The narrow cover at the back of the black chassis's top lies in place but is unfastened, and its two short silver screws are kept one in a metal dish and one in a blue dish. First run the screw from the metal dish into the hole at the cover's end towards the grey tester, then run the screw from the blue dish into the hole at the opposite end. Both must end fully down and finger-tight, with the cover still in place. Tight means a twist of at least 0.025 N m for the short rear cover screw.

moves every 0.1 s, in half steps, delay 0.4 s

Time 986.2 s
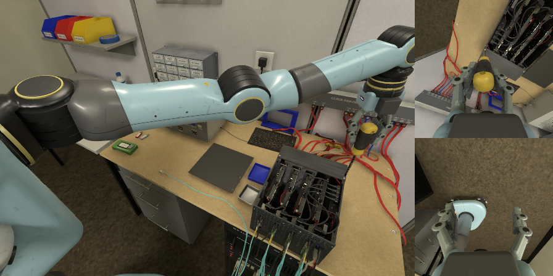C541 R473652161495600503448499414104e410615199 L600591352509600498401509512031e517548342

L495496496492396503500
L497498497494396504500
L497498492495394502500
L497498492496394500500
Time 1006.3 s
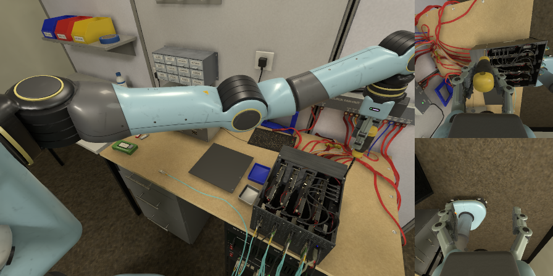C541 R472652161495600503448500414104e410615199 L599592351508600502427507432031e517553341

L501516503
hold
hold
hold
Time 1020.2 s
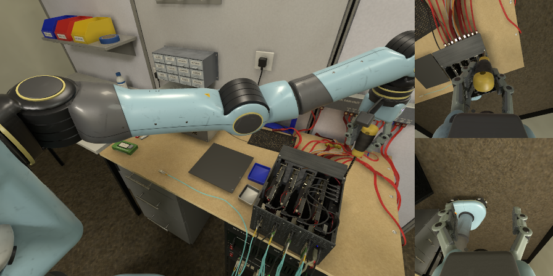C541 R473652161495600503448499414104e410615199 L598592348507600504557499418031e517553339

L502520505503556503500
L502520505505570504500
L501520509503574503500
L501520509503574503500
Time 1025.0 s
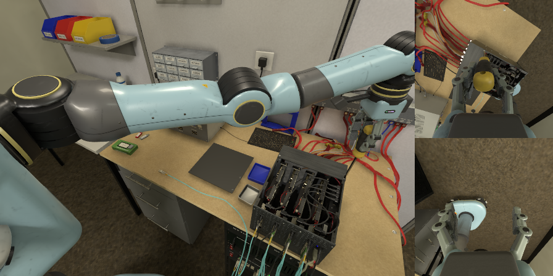C541 R472652161495600503448500414104e410615199 L599593350506600501488502401031e518548340

hold
hold
hold
L499512502
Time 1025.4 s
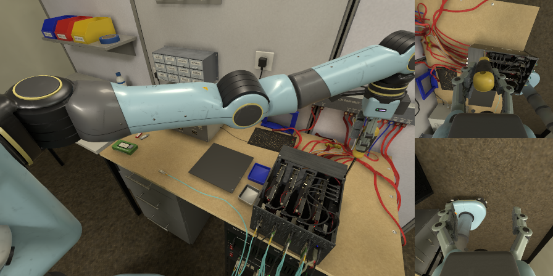C541 R472652161495600503448500414104e410615199 L599593351507600500456503410031e517550341

L499502502
L499494502
L499488502
L497488501
hold
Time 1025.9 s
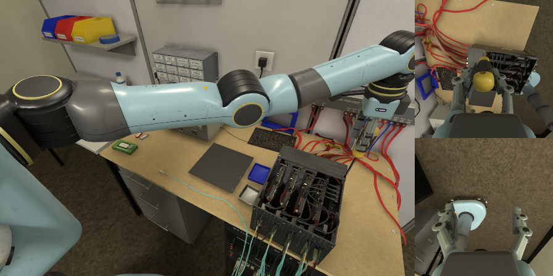C541 R472652161495600503448500414104e410615199 L599593351507600500455503411031e517550341

hold
hold
L500500496498458499500
L502500494496416500500
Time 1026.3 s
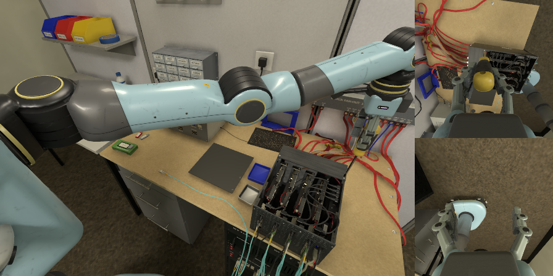C541 R473652161495600503448499414104e410615199 L599591351506600500455503411031e518548340

L501500492496398500500
L500498489498398499500
L498500490499400497500
L499500493497410497500
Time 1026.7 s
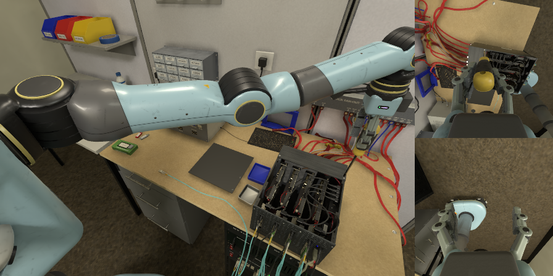C541 R473652161495600503448499414104e410615199 L599591351506600500458503409031e518549340

L499502497496446498500
L498502499498480499500
L498502499
L500504500
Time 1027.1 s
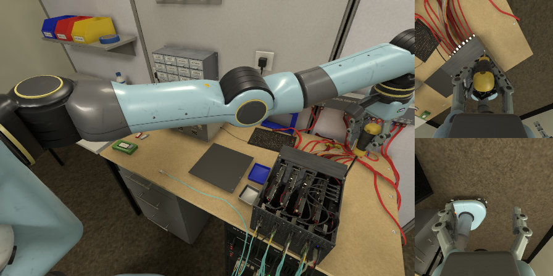C541 R473652161495600503448499414104e410615199 L599591349506600504539501408031e518548338

L499510502
L497514501
L497524501
L500530500501504503500
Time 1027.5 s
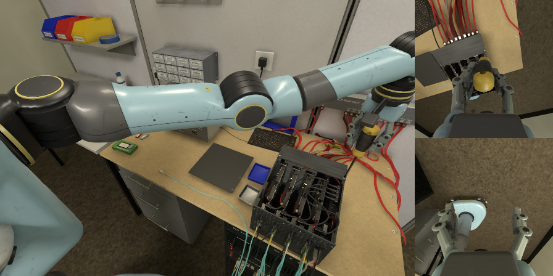C541 R473652161495600503448499414104e410615199 L599592348506600504561500420031e518549338

L501532503500524504500
L499532506500544504500
L499532506500556504500
L500532504502558505500
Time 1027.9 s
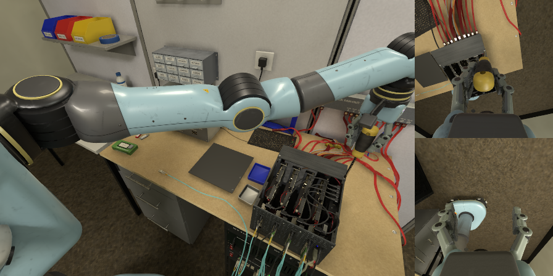C541 R472652161495600503448500414104e410615199 L599593348507600504561499420031e518551339

L501532507502558505500
L501532507502558505500
L501532507502558505500
L501532507502558505500
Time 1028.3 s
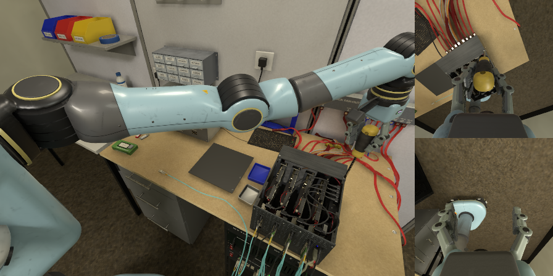C541 R472652161495600503448500414104e410615199 L599593349507600503538500407031e518552340

L499534506503556503500
L499532506503550503500
L500532504503540503500
L502532505502532505500
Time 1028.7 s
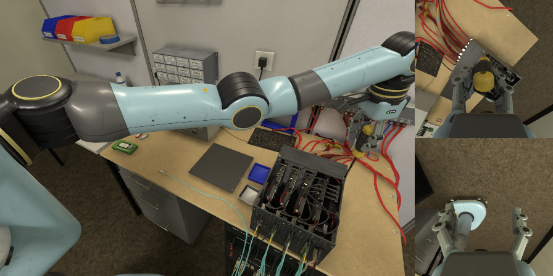C541 R472652161495600503448500414104e410615199 L599593350508600501497501400031e518550340

L501532503502520505500
hold
hold
hold
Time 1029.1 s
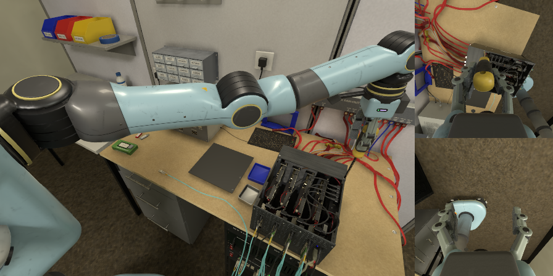C541 R472652161495600503448500414104e410615199 L599593351508600499463502407031e517551341

hold
hold
hold
hold
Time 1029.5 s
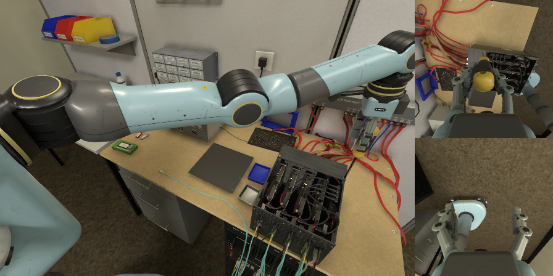C541 R472652161495600503448500414104e410615199 L599593351508600499455503411031e517550341

hold
hold
hold
L501520503
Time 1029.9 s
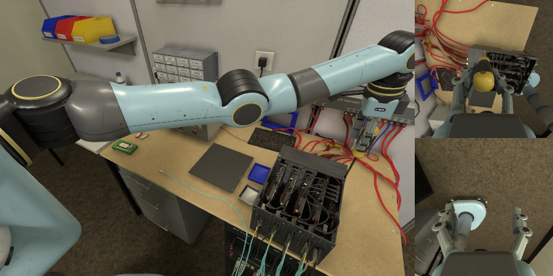C541 R472652161495600503448500414104e410615199 L599593351508600499455503411031e517550341

L503508503
L499496502501500503500
L496484500503500499500
L491474501502500496500
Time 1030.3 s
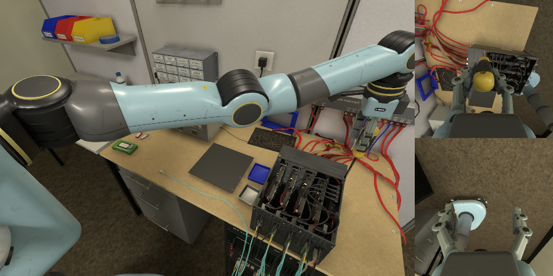C541 R472652161495600503448500414104e410615199 L599593351508600499455503411031e517550341

L486474498501500494500
L484482497501500487500
L484490496504500480500
L482490497506500476500
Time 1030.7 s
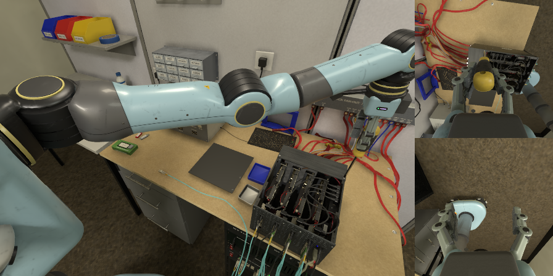C541 R473652161495600503448499414104e410615199 L599591351507600500455503411031e518550341

L483490495505500478500
L490494498501502487500
hold
L501500498500500500500
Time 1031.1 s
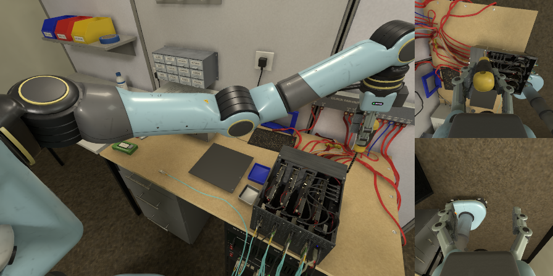C541 R473652161495600503448499414104e410615199 L596587350517599502456510411031e514563347

L499498497
hold
hold
R500492500e500494500 L500492500e499494502
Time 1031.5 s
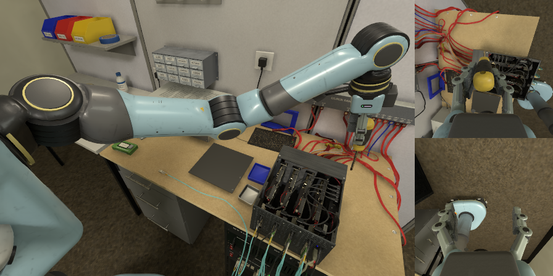C541 R473652161495600503448499414104e410615199 L594586350527596504457516411031e510569354

R500480500e500480500 L500480500e499482502
R500466500e500466500 L500464500e497466501
R498456499e500458500 L497454501e498456499
R498448499e500454500 L498446499e501452498
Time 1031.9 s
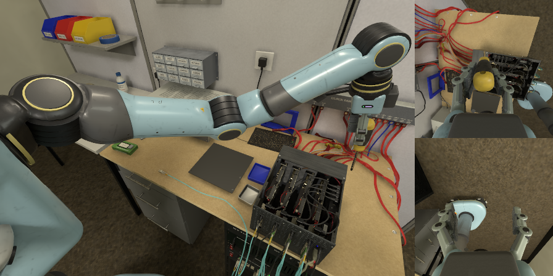C541 R473652161495600503448499414104e410615199 L594586350527596505457516411031e510570353

R498448499e500454500 L500448500e501452498
R500454500e500456500 L500454500e498456499
R499460502e499458502 L500458500e497460501
R499460502e499458502 L500458500e497460501
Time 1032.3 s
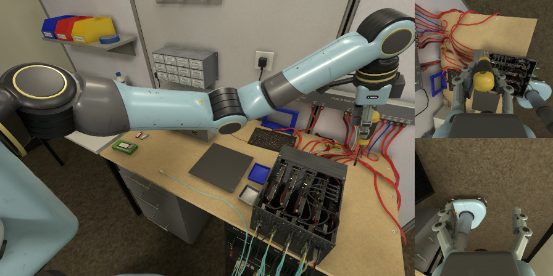C541 R473645161495600502448499414104e410609199 L594579350527596505457516411031e510563353

R498458499e497458501 L500456500e497458501
R498458499e498458499 L498458499e497458503
R498460499e499458502 L498458499e497460503
R499458502e499458502 L499458502e497460501
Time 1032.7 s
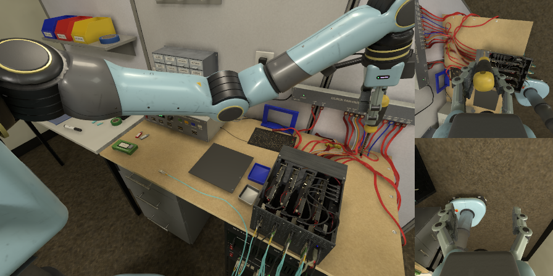C541 R473635161495600502448499414104e410599199 L594569350527596505457516411031e510553352

R499458502e500458500 L499458502e499458502
R500458500e500458500 L498458499e497458501
R498460499e498458499 L498458499e497460501
R498464499e497458501 L498462499e497462503
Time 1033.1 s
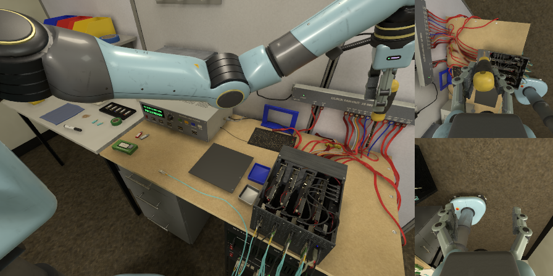C541 R473626161495600502448499414104e410590199 L594560350527596505457516411031e510544352

R500474500e497462503 L500472500e496468505
R500488500e497478501 L500486500
hold
hold
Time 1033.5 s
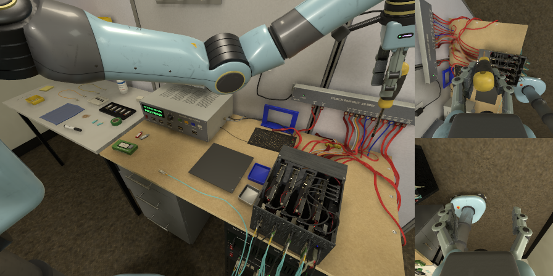C541 R473618161495600503448499414104e410580199 L594552350527596505457516411031e510535352

R500496500
hold
L497498501
L491514505513498499500
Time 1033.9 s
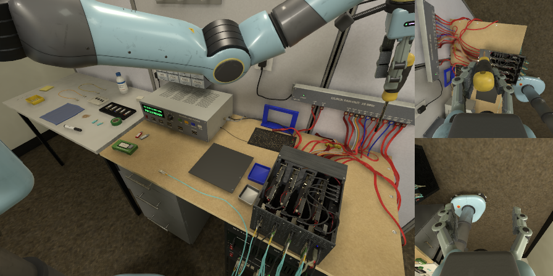C541 R473614161495600503448499414104e410575199 L594548350527596505457516411031e509530352

L478534515531496498500
L462556518545496495500
L448568519553496494500
L440574518554494495500
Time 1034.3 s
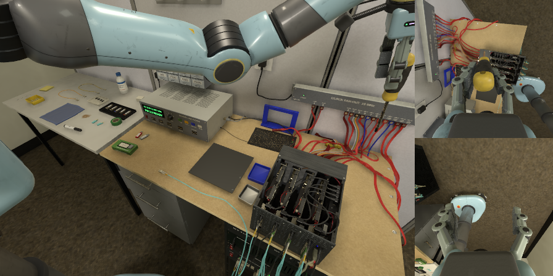C541 R473614161495600503448499414104e410575199 L594548350527596505457516411031e509530352

L430578516554494495500
L421582516552496496500
L410586516548496494500
L403582519543498496500
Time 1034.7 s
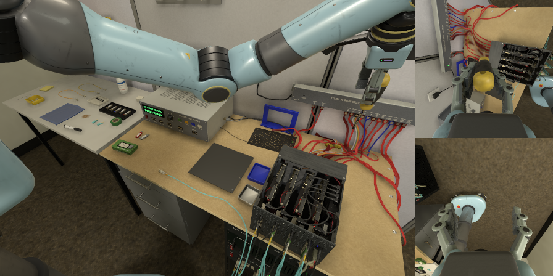C541 R473614161495600503448499414104e410575199 L587559353530589534460544419031e502544353

L399582522540498498500
L398580526538498499500
L399574529534498501500
L395568533532500503500
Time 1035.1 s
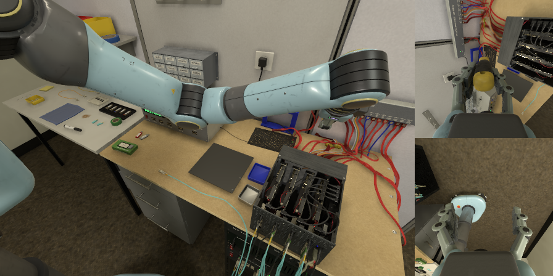C541 R473614161495600503448499414104e410575199 L571576356532569565465572440031e487563355

L393566537531502504500
L394566540532502507500
L394562540531502509500
L393558541530504511500
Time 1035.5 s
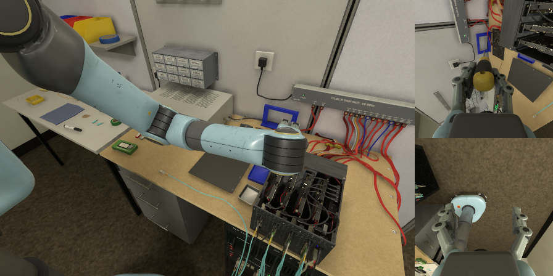C541 R473614161495600503448499414104e410575199 L549593362532548582466586463031e465576358

L394552544529506514500
L391550547528508516500
L390554549530510517500
L393552548530510521500
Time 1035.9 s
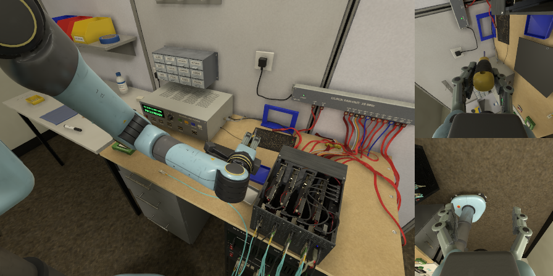C541 R473614161495600503448499414104e410575199 L526607370533529590462591484031e442581362

L393550548529512523500
L392546550526514526500
L390546553525516528500
L393546552524516530500
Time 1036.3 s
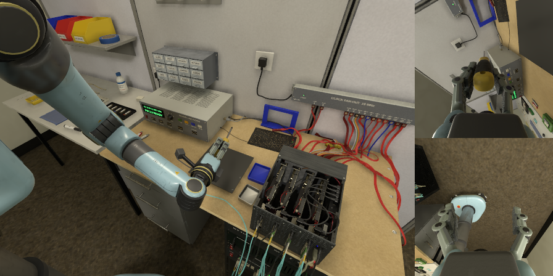C541 R473614161495600503448499414104e410575199 L503618380536513592451587507031e421580366

L393544552523516534500
L393542552520516535500
L391542556519518536500
L393538557517518538500
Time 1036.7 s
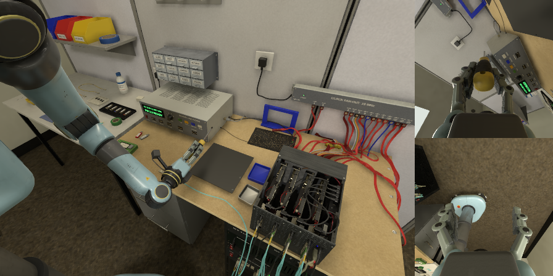C541 R473614161495600503448499414104e410575199 L480629390545502589438573529031e403574368

L393538557516516539500
L392534560515516541500
L392530565513516540500
L404524561510512537500
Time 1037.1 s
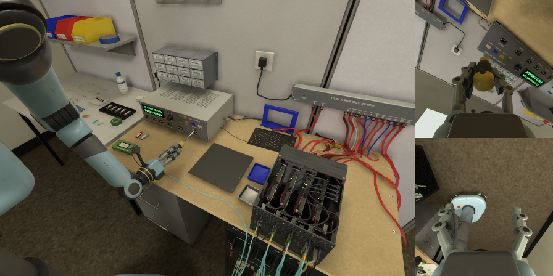C541 R473614161495600503448499414104e410575199 L457638402556501583428549549031e391567370

L422518551510508533500
L442508540506506527500
L460504528505504519500
L478504517502502510500
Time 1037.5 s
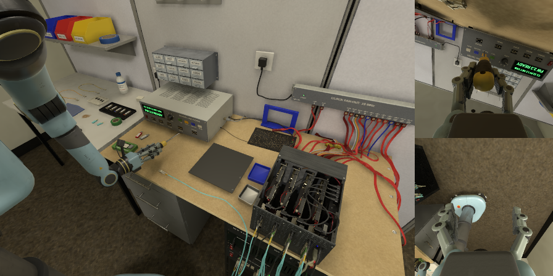C541 R473614161495600503448500414104e410575199 L434645415565511575425520563031e384561371

L491502507
hold
hold
hold
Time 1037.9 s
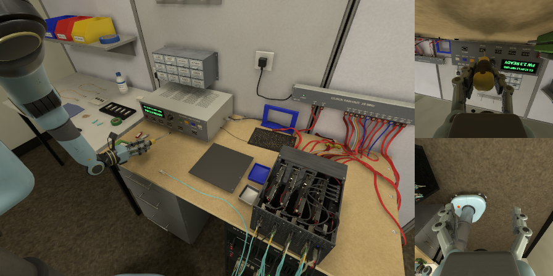C541 R473614161495600503448499414104e410575199 L420648424566520572426502568031e382557373

hold
L503498499
hold
hold
L500500500
